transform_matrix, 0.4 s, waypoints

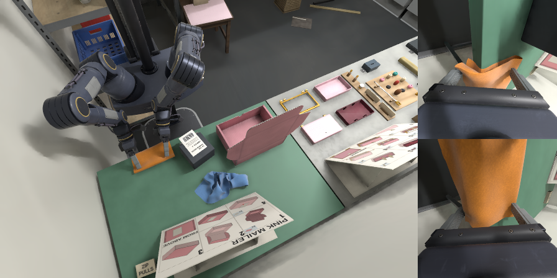R 367 -227 806, 64 -1 -77, 77 1 64, 108. L 366 -90 808, 60 -30 -74, 78 1 62, 108. Base. Camera 855 -50 1754, -42 17 -89, 42 91 -3
right matrix: 0.005 0.770 0.638 0.367 1.000 0.006 -0.015 -0.227 -0.015 0.638 -0.770 0.806; gripper: 0.108
left matrix: 0.186 0.781 0.597 0.366 0.953 0.005 -0.304 -0.090 -0.240 0.625 -0.743 0.808; gripper: 0.108
base: 0.000 0.000 0.000

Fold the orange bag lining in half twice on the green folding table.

right matrix: 0.005 0.735 0.678 0.366 1.000 0.005 -0.013 -0.228 -0.013 0.678 -0.735 0.812
left matrix: 0.196 0.752 0.629 0.365 0.954 0.002 -0.300 -0.091 -0.226 0.659 -0.717 0.818
